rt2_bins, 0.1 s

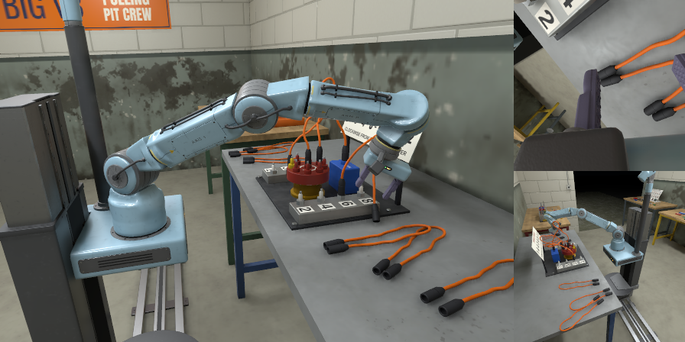R 617 -245 987, -33 29 -90, 84 -34 -42, 62. Base. Camera 196 -946 1297, 21 92 -33, 97 -23 -3

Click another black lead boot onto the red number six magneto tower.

0 128 128 128 128 128 128 36 128 128 128
